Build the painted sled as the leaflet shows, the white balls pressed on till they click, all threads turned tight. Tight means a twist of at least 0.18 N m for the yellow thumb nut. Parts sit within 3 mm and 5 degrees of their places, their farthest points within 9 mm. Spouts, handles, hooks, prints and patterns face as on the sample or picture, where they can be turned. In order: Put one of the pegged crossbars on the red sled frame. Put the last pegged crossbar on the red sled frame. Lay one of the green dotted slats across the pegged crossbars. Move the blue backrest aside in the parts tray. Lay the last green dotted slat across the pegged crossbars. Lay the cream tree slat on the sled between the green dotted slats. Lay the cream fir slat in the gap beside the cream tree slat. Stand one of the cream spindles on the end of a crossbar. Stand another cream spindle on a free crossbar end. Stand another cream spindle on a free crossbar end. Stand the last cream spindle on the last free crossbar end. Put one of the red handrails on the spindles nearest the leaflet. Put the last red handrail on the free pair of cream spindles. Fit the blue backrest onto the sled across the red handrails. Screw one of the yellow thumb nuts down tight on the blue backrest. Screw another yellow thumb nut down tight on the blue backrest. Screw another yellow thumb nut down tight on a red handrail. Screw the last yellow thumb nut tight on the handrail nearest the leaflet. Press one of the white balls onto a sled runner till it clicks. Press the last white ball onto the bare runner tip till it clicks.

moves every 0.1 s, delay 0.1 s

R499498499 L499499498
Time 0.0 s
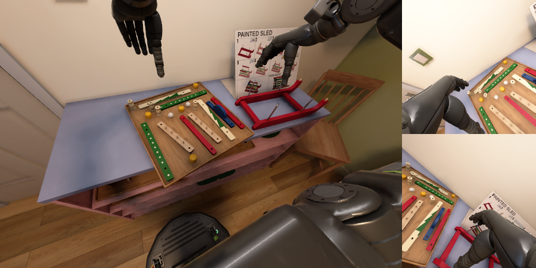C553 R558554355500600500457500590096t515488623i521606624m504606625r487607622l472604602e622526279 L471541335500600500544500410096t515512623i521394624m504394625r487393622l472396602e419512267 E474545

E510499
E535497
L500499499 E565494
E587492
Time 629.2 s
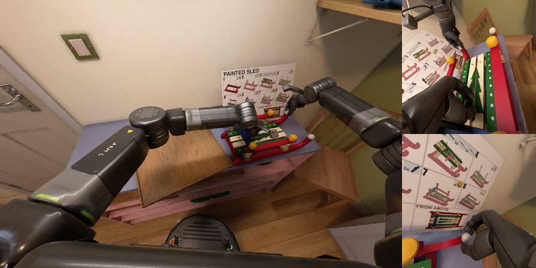C551 R613619386500600500538500592027t514524625i524566625m506567625r490543556l478542551e614564285 L556626348500600500429500430016t515468624i523438626m506437625r490460566l479461560e462570313 E503549

Rr500497504l501498506 Li501500500
Rr500498504 Lt505513503m500498501
R500498500l501500504
R500494500l500500502
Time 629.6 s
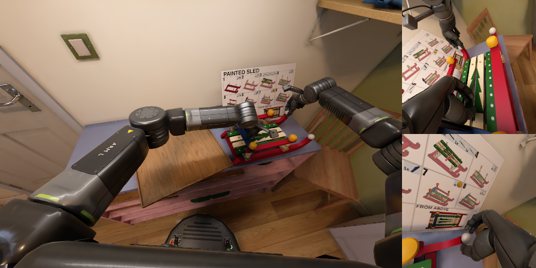C551 R613619386500600500538500592031t514523625i524570625m506570625r490539562l479539557e614564285 L556626349500600500429500430016t515468624i524438626m506437625r490460566l479461560e462570313 E503549

R500489500r500500502
R500486502r500501501l500500501
R501485504r500501501 Lm500499501
R502489508r500501501
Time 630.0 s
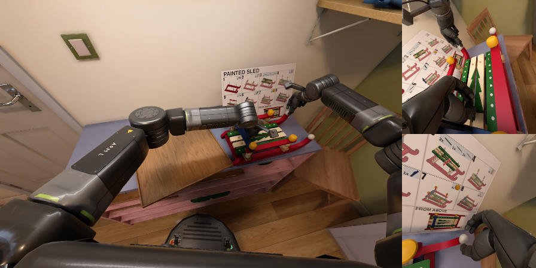C551 R613615386500600500538500592031t514523625i524570625m506570625r490539565l478539559e614563285 L556626349500600500429500430016t515468624i524438626m506437625r490460566l479461560e462570313 E503549

R504495512
R504500512
R502500508 Lt505513503
R501500504
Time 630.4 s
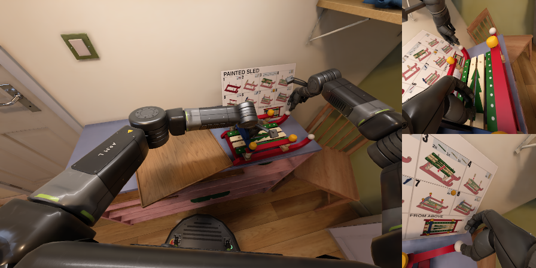C551 R615613390500600500538500592031t514523625i524570625m506570625r490540566l478539560e611562289 L556626349501600500429501430016t515468624i524438626m506437626r490460566l479461560e461570313 E503549

R500500501
Lt505514502
hold
hold
hold
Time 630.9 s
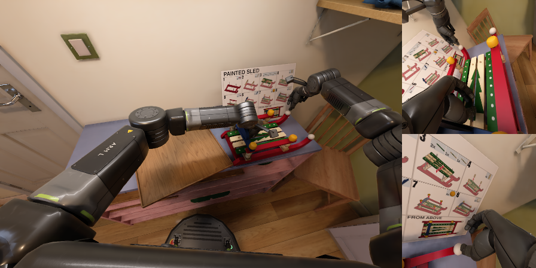C551 R615613391500600500538500592031t514523625i524570625m506570625r490540566l478539560e610562289 L556626349501600500429501430016t515468624i524438626m506438626r490460566l479461560e461570313 E503549

hold
L496516497
hold
R500500500 Lm501499500
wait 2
Lm500499500
R499500500
R499501500500501500500 Lt504514502i499500500
